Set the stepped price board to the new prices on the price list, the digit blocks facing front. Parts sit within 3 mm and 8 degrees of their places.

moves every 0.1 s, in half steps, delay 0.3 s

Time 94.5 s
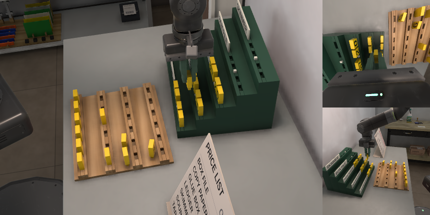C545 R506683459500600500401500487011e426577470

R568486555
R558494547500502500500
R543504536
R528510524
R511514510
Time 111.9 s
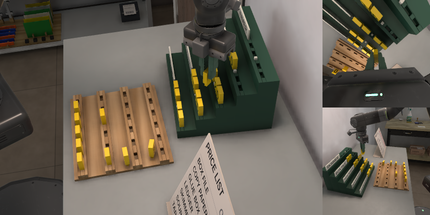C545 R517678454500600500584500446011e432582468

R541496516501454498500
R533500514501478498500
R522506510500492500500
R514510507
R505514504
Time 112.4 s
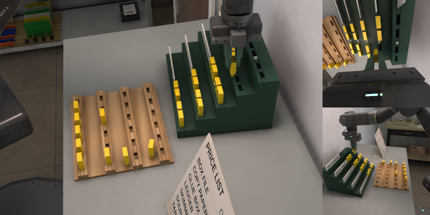C545 R531676460500600500600500506011e442593471

R499516502501500498500
hold
hold
hold
R497504501
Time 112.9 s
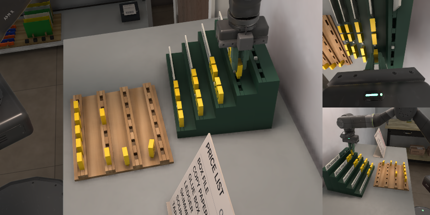C545 R535680461500600500600500508011e445598472

R497512501
R497516501
R496518501
R497518501
R499518502500500500515
hold
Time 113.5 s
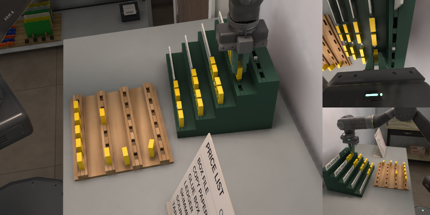C545 R535682461500600500600500508011e446599472

R497506501
hold
hold
hold
hold
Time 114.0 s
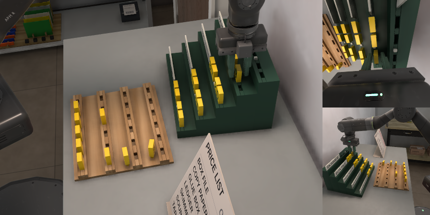C545 R535686461500600500600500508026e446600472

R497482501
R496468501
R492464499
R486466497
R470474496
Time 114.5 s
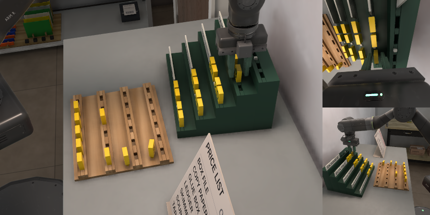C545 R535684461500600500600500508026e446599472

R451482494
R429490491500498500500
R413498487
R400506483500498500500
R390514482500498500500
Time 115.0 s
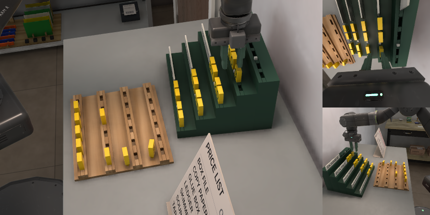C545 R529677460500600500600500508026e440591471

R382520481499496502500
R378524480499496502500
R376526481500496500500
R376530481500496500500
R376532481499496502500
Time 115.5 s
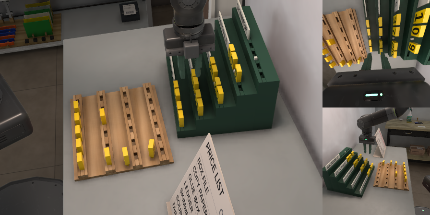C545 R501680455500600500599500510026e422574469

R378534480499496502500
R380536480500496500500
R384538482500496500500
R389538483499496502500
R398538484499496502500
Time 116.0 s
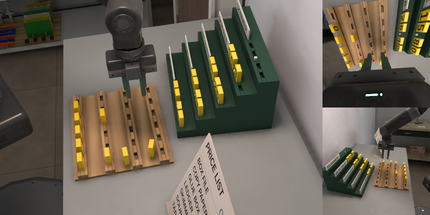C545 R468689449500600500599500514026e406563466

R412538487
R428534488500498500500
R448530493
R463528496
R482522498
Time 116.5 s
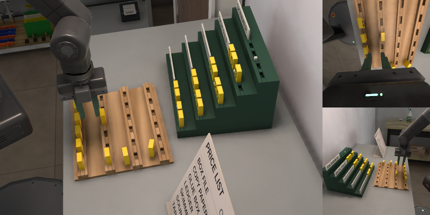C545 R439700445500600500598500517026e399560464

R494516500
R497508501
hold
hold
R500510500
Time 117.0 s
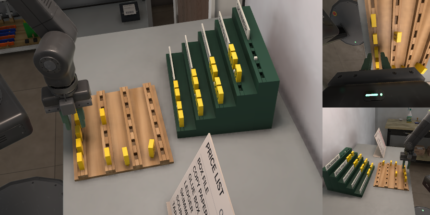C545 R431707443500600500598500518026e403562462

R500520500
R499524502
R497522501
R497518501
R500512500500500500474
